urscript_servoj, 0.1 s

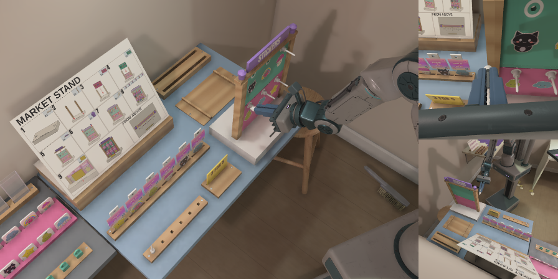R joints -22 30 -9 130 -27 -44 12, 593 197 244, 74 47 -48, 55 -83 4, 4. Torso joints 579. Base. Camera -56 643 1218, 52 -23 -83, -40 -92 1
servoj([-0.3763, 0.5223, -0.1507, 2.2644, -0.4672, -0.7629, 0.2169])
rq_move(246)
set_torso([0.579])
set_base([0.000, 0.000, 0.0000])

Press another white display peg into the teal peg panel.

servoj([-0.3008, 0.5674, -0.1744, 2.2680, -0.4638, -0.9890, 0.1953])
rq_move(255)
set_base([0.000, 0.000, 0.0001])
